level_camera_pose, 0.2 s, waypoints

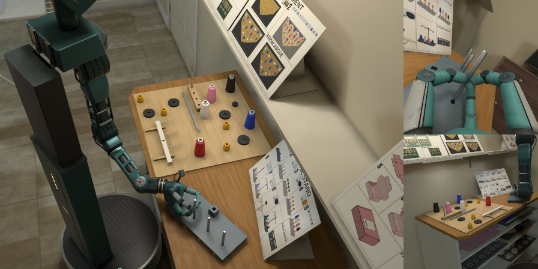R 22 1343 834, 69 0 -72, -72 2 -69, 6, tips 0 -17 136, 7 4 136, -7 4 137. Base. Camera 1440, 3 74 67, 100 -4 0
R505836458569500428428502431006t500500500i500500500m500500500 B500500500

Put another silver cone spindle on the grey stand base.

R505836458569500428428502431000t500504498i496498497m504497496
